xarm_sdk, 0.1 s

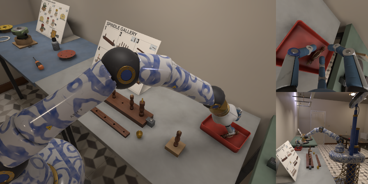R 751 -296 65, 60 -26 -75, 2 -94 34, 37, tips 0 -26 147, 23 14 147, -23 13 147. Base. Camera 128 -358 616, 55 54 -64, 72 -70 3
arm.set_servo_cartesian([750.5, -296.4, 65.3, 156.0, -34.4, 15.1])
arm.set_gripper_position(218)
arm.move_thumb(0.0, -26.2, 146.5)
arm.move_index(22.7, 13.5, 146.7)
arm.move_middle(-22.6, 13.1, 146.6)
base.move(0.0, 0.0, 0.0)

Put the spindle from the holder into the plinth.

arm.set_servo_cartesian([730.2, -286.6, 92.2, 156.0, -25.7, 22.1])
arm.set_gripper_position(214)
arm.move_thumb(0.0, -25.9, 146.5)
arm.move_index(22.1, 13.5, 146.7)
arm.move_middle(-21.7, 12.9, 146.6)
